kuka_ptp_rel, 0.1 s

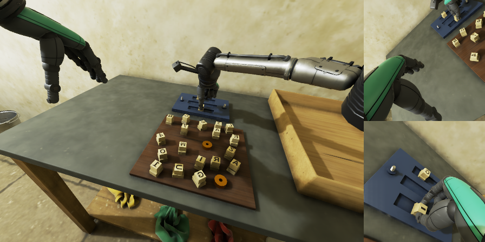R joints 133 27 -118 68 79 -66 69, 759 -206 39, -1 -3 -100, 90 -43 0, 7, tips 15 30 124, 16 60 125, 7 45 63, -10 43 56, -22 42 51. L joints 152 52 -104 103 103 -68 24, 581 139 196, 0 0 -100, -88 48 0, 96, tips 15 12 123, 21 -106 124, 4 -106 125, -13 -107 122, -28 -104 102. Torso joints 77. Base. Head -10 14. Camera 261 -17 326, 79 -18 -58, -17 -98 7

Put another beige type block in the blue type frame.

R: PTP_REL {A1 0.03, A2 0.04, A3 0.02, A4 0.06, A5 -0.02, A6 -0.02, A7 0.02}
R: GRIP(11.4)
R: SET_thumb({thumb_x -0.1, thumb_y -1.9, thumb_z 0.1})
R: SET_index({index_x -0.1, index_y 1.9, index_z 0.3})
